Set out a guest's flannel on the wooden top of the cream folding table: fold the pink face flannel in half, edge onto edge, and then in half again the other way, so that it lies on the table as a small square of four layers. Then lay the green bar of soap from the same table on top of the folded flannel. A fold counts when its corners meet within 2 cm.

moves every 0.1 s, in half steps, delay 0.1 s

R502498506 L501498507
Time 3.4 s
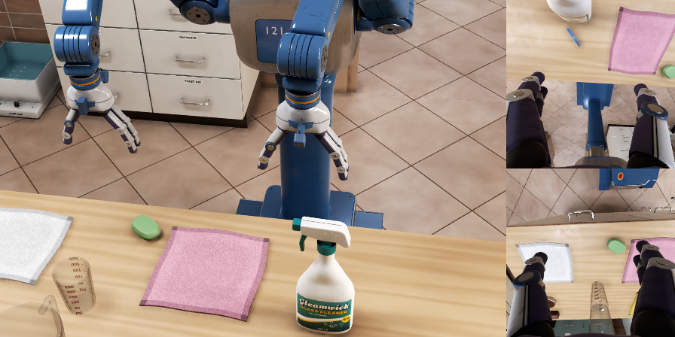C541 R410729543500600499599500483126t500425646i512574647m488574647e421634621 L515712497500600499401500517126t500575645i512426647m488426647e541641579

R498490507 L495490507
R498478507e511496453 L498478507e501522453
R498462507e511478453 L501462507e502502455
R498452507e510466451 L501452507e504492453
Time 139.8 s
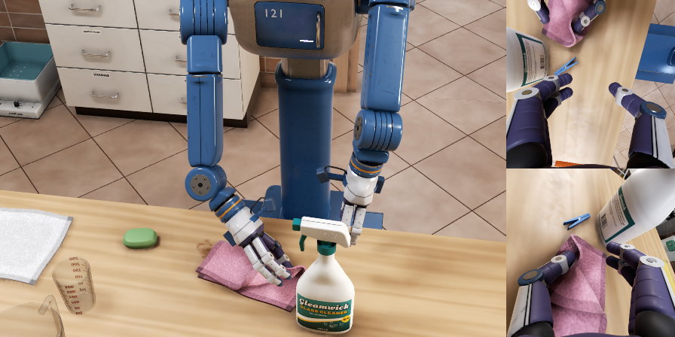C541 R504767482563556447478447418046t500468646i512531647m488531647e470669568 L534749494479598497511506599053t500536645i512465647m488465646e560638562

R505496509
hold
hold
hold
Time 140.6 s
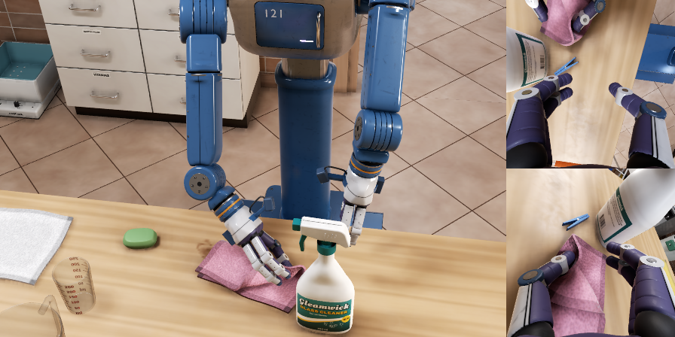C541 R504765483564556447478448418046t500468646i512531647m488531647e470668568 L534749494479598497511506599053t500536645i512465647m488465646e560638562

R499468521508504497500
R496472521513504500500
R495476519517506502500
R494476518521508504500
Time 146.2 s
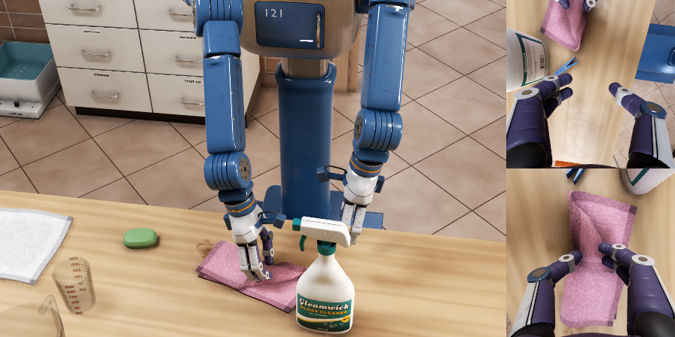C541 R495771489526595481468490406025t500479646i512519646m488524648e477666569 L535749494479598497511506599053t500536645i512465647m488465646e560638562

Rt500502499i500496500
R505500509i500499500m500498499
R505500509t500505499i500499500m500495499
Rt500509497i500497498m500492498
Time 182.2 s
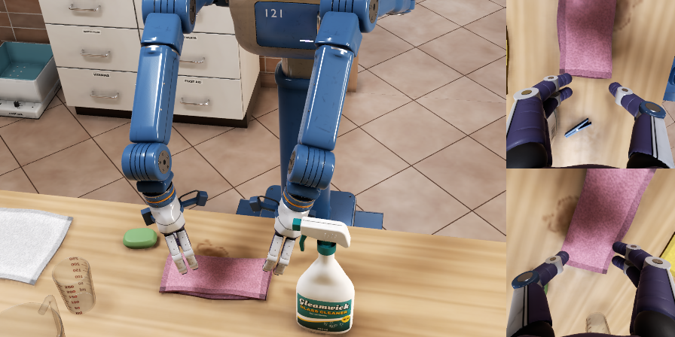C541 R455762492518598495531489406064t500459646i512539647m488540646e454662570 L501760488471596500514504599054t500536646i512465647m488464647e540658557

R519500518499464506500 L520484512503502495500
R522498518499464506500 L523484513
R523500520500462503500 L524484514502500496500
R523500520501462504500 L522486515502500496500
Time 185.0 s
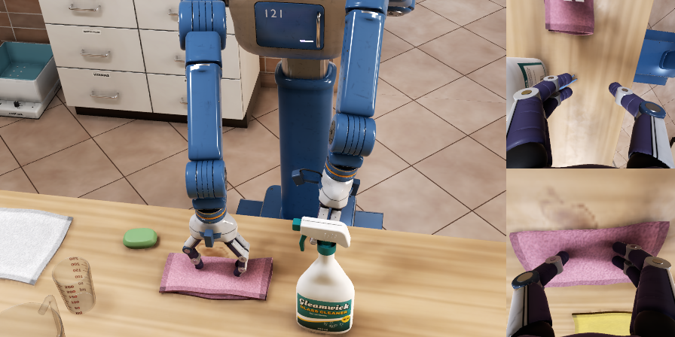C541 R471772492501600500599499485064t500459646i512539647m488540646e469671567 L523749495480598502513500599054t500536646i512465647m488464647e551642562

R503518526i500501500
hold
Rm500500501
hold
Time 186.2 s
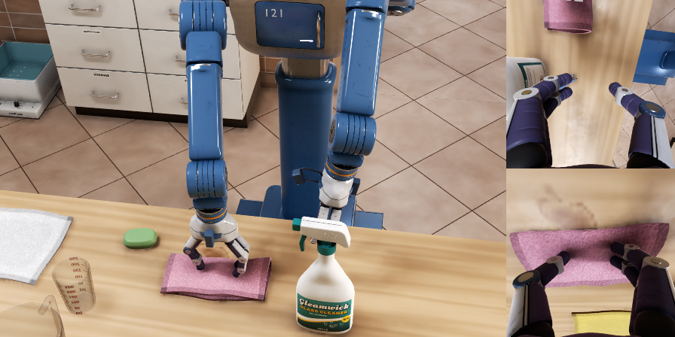C541 R471772492501600499599499485058t500461645i512536646m488537647e469672567 L523749495479598502513500599054t500536646i512465647m488464647e551642562

Rt500505500i500495500m500495500
Rt500505500i500495500m500495500
R501514527t500505500i500495500m500495500
Rt500505500i500495500m500495500
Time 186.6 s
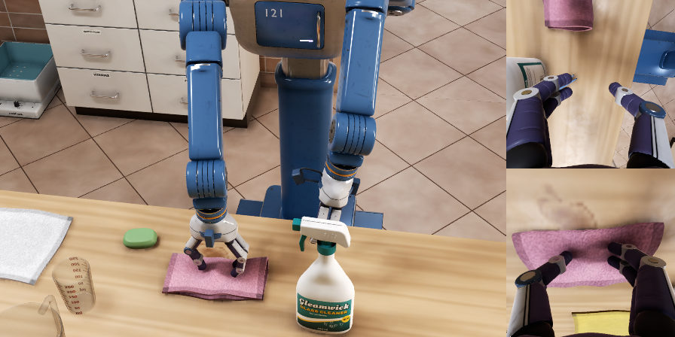C541 R471772492501600499599499485051t500464646i512532646m488533647e469672567 L523749495479598502513501599054t500536646i512465647m488464647e551642562

Rt500499500i500501500m500495500
Rt500499500m500494500
hold
Rm500494500
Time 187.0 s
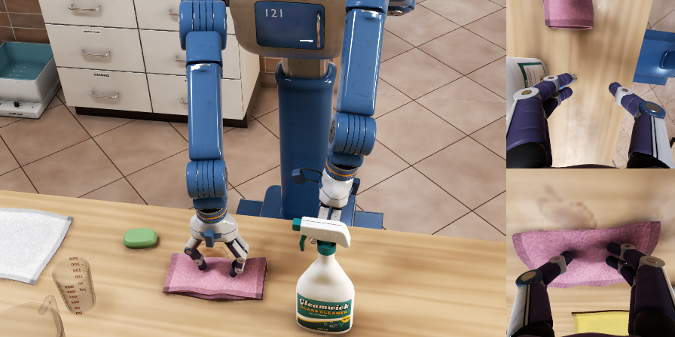C541 R471772492501600499599499485049t500465646i512531646m488530647e469672567 L523749495479598502513500599054t500536646i512465647m488464647e551642562

Rm500494499
Rm500494499
Rm500493499
hold
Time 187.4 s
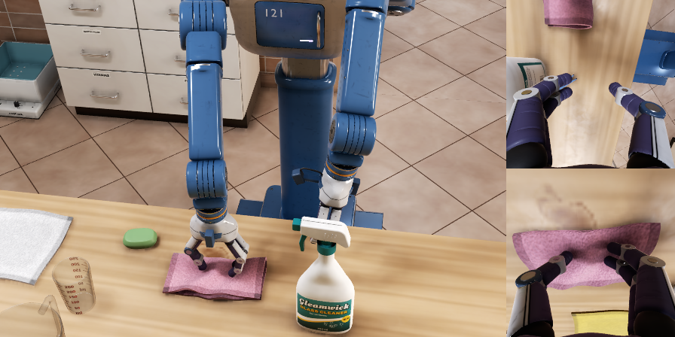C541 R471772492501600499599498485048t500464646i512532646m488527647e469672567 L523749495479598502513500599054t500536646i512465647m488464647e551642562

hold
Rm500495500
Rm500495500
Rm500495500
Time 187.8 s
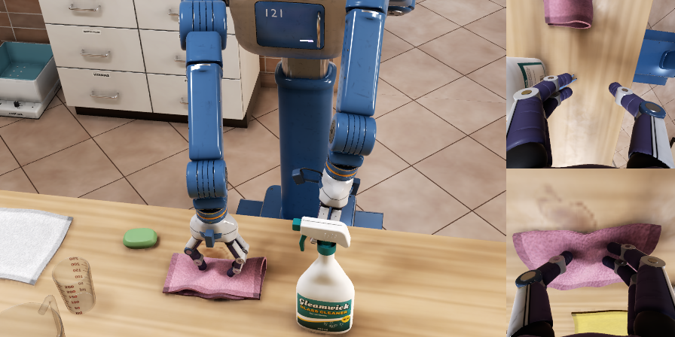C541 R471772492501600499599499485047t500464646i512532646m488525647e469672567 L523749495479598502513500599054t500536646i512465647m488464647e551642562

Rm500494500
Rm500493499
R500514528m500493499
Rm500493499
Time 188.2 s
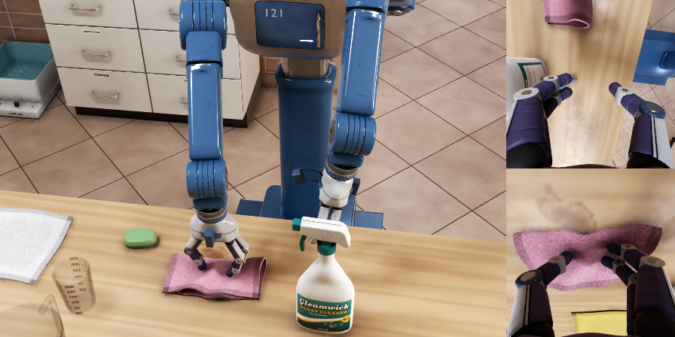C541 R471772492501600499599498485046t500464646i512532646m488523647e469672567 L523749495479598502513500599054t500536646i512465647m488464647e551642562

Rm500493499
Rm500493499
hold
Rm500494499
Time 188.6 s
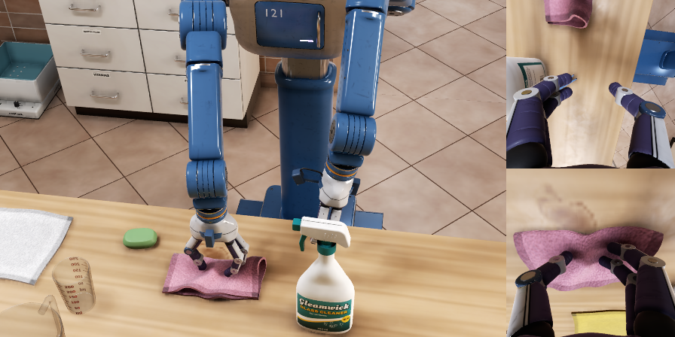C541 R471772492501600499599498485044t500464646i512532646m488519647e469671567 L523749495479598502513500599054t500536646i512465647m488464647e551642562

Rm500494500
hold
Rm500494499
Rt500503499i500499500m500496498
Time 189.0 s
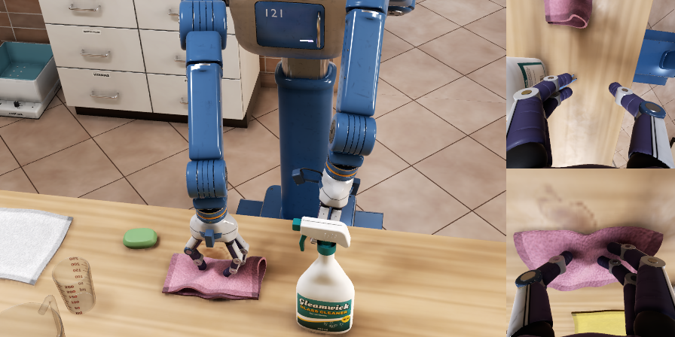C541 R471772492501600499599498485043t500464646i512532646m488517648e469671567 L523749495479598502513500599054t500536646i512465647m488464647e551642562

Rt500507499i500496500m500493497
Rt500511498i500493499m500491497
Ri500493499m500492497
Rt500509498i500493499m500492498
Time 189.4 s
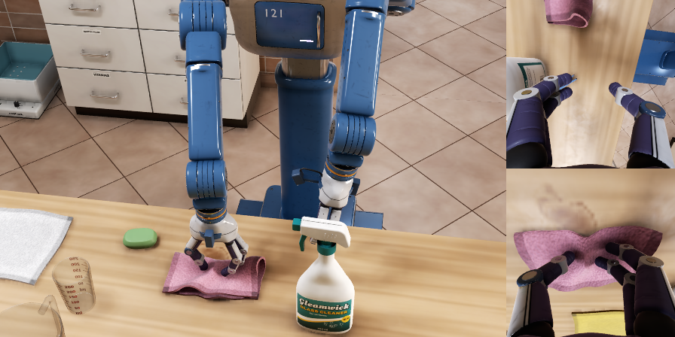C541 R471772492501600499599499485033t500470645i512528646m488512646e469671567 L523749495479598502513500599054t500536646i512465647m488464647e551642562

Rt500507499i500494500m500493499
Rt500506499i500494499m500494499
Rt500506499m500495499
Rt500506499i500495499m500495499
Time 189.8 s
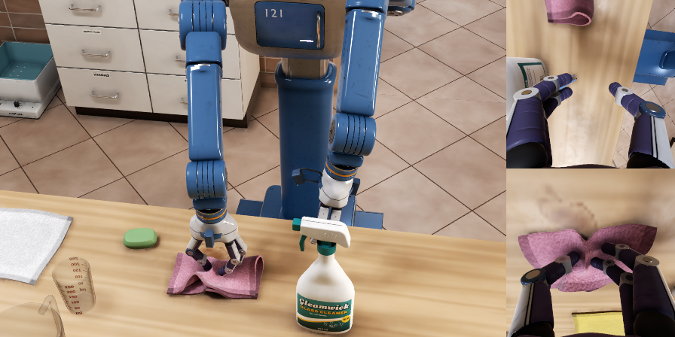C541 R471772492501600499599499485022t500476644i512523645m488506645e469672567 L523749495479598502513500599054t500536646i512465647m488464647e551642562

Ri500495500
Rt500505499m500496499
Rt500505500i500495500m500496500
Rt500505499
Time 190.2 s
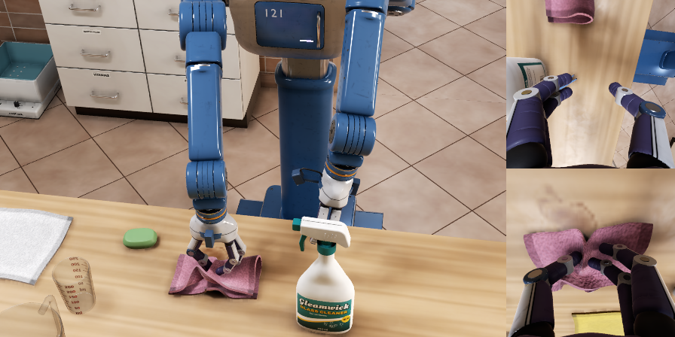C541 R471772492501600499599499485015t500479643i512520645m488503644e469672567 L523749495479598502513500599054t500536646i512465647m488464647e551642562

Ri500495499m500496499
Rt500505499i500495499m500495499
Ri500495499
hold
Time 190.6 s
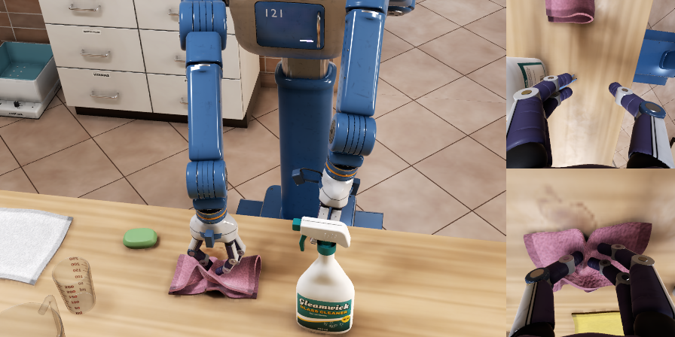C541 R471772492501600499599499485011t500481643i512517645m488501645e469672567 L523749495479598502513500599054t500536646i512465647m488464647e551642562

Rt500505499i500496499m500495498
Rt500506498m500494498
Ri500497500
hold
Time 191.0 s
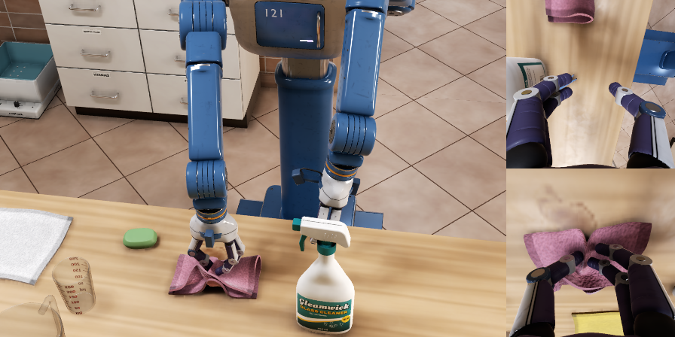C541 R471772492501600499599499485009t500482644i512514644m488501645e469672567 L523749495479598502513500599054t500536646i512465647m488464647e551642562

hold
R501502527i500498500m500494498
R500492526t500506498
R501484524i500498499
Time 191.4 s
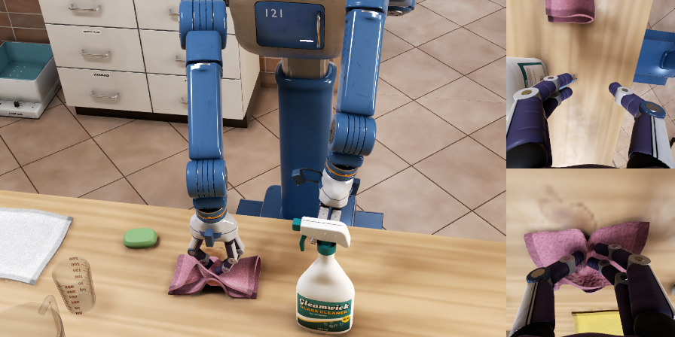C541 R471771492501600499599499485007t500482644i512513645m488500645e469671567 L523749495479598502513500599054t500536646i512465647m488464647e551642562

R501480524t500506498i500498499m500494497
R504478525
R504474525503500498500
R506466523503500495500
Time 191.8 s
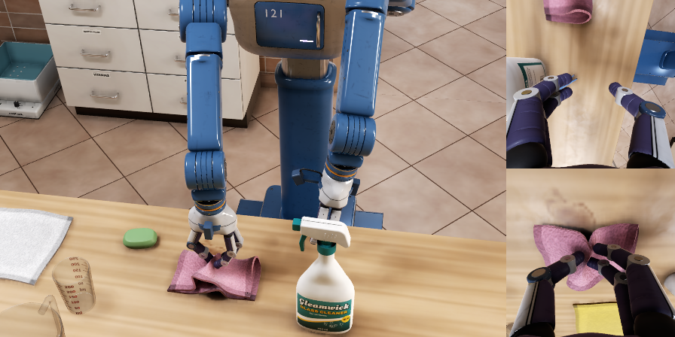C541 R471766492501600499599499485006t500483644i512512644m488500646e470668568 L523749495479598502513500599054t500536646i512465647m488464647e551642562

R508456519502500493500t500506499
R509452518503498490500
R509452521503498490500
R507458522504500492500t500506498i500498500m500492497
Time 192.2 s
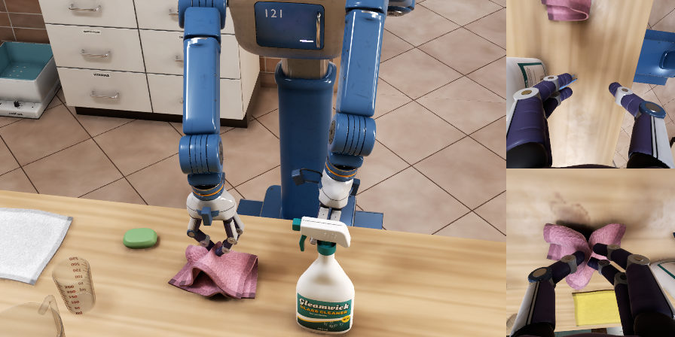C541 R473756491507600498599493486006t500484644i512512644m488501646e470661570 L523749495479598502513500599054t500536646i512465647m488464647e551642562

R508466519502500493500
R505482516
R504496518t500506498
Rt500507498
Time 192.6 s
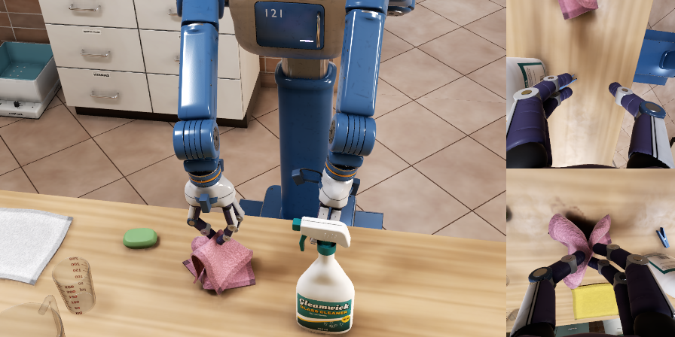C541 R474749492510599498598490486005t500484644i512511645m488501646e470656572 L523749495479598502513500599054t500536646i512465647m488464647e551642562

hold
Ri500498500
Ri500497499
hold
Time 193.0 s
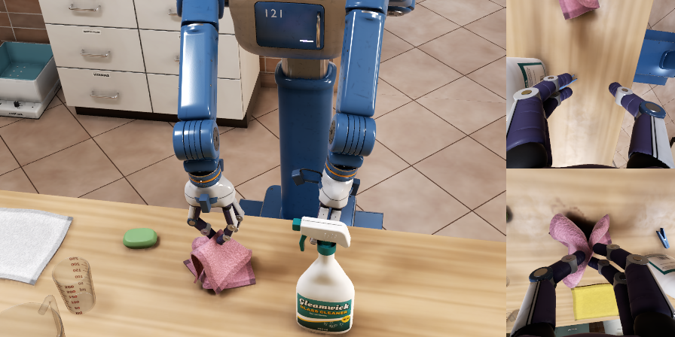C541 R473749492510599498598490485005t500484644i512511645m488501647e470656572 L523749495479598502513500599054t500536646i512465647m488464647e551642562

hold
hold
R503502513
hold
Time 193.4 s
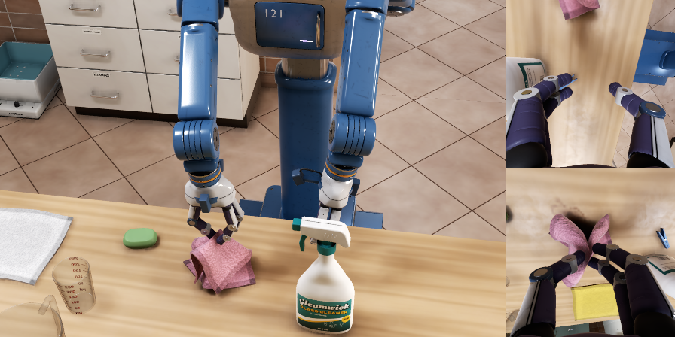C541 R473749492510599498598490485005t500484644i512511645m488501647e470656572 L523749495479598502513500599054t500536646i512465647m488464647e551642562

hold
hold
hold
hold
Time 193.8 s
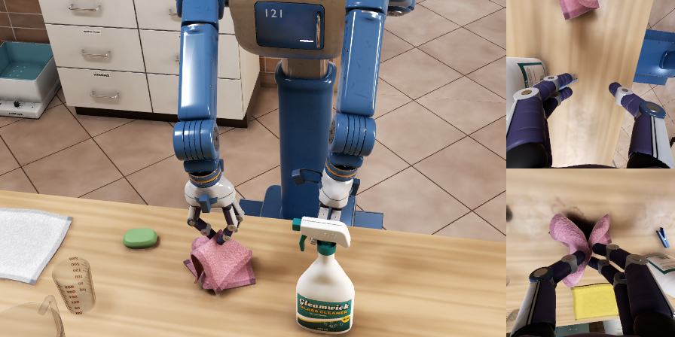C541 R474749492510599498598490485005t500484644i512511645m488501647e470656572 L523749495479598502513500599054t500536646i512465647m488464647e551642562

hold
hold
hold
hold
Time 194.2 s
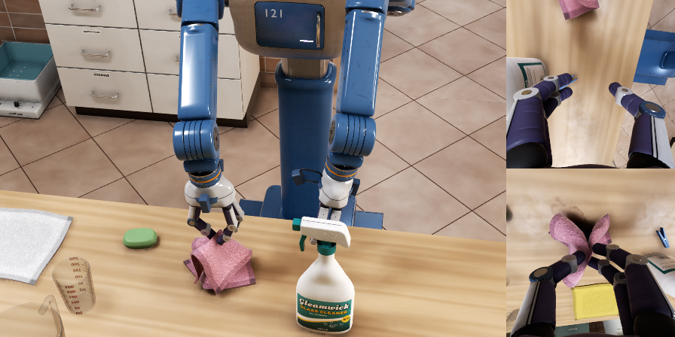C541 R474749492510599498598490485005t500484644i512511645m488501647e470656572 L523749495479598502513500599054t500536646i512465647m488464647e551642562

hold
R501514517501500502500
R502526519501500504500
R503534520502500506500
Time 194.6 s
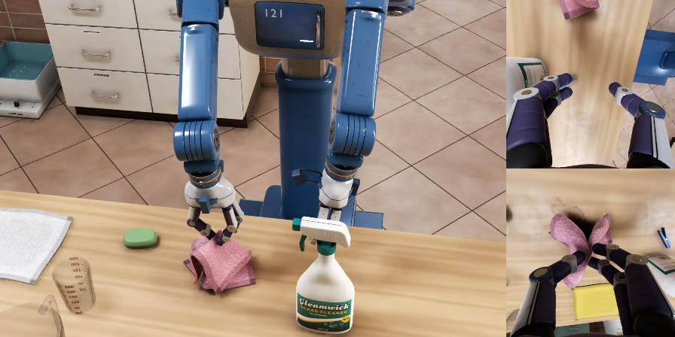C541 R473750492509600498598491485005t500484644i512511645m488501647e470656572 L523749495479598502513500599054t500536646i512465647m488464647e551642562

R502532519502500506500
R502530516502500506500
R502528516502498506500
R502528516502498506500
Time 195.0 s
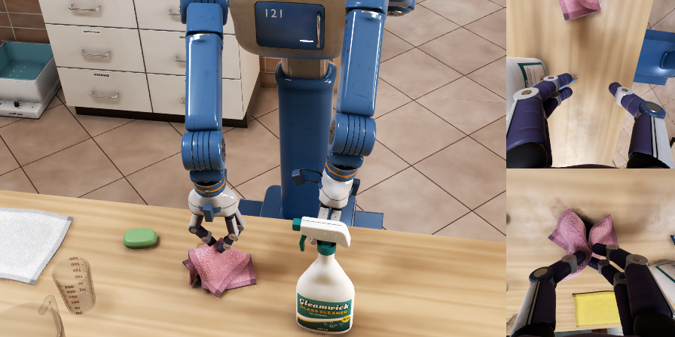C541 R473757493504600499599495485005t500484645i512510645m488501647e471659571 L523749495479598502513500599054t500536646i512465647m488464647e551642562

R501526517501500504500
R502516516
R502508516501500502500
hold
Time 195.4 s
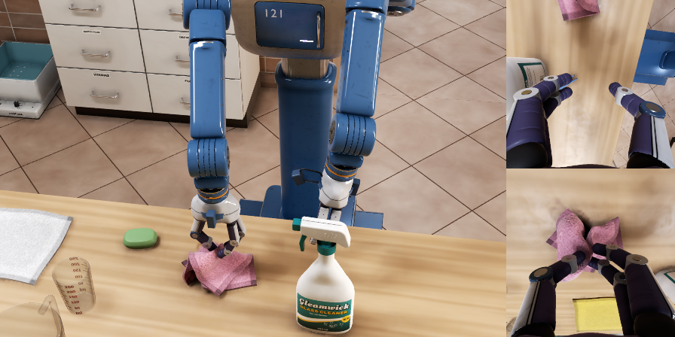C541 R473761494502600499599498485005t500484645i512510645m488501647e472662570 L523749495479598502513500599054t500536646i512465647m488464647e551642562

R503500513
hold
R503502513t500501499i500504501m500502499
Rt500489501i500516502m500519501
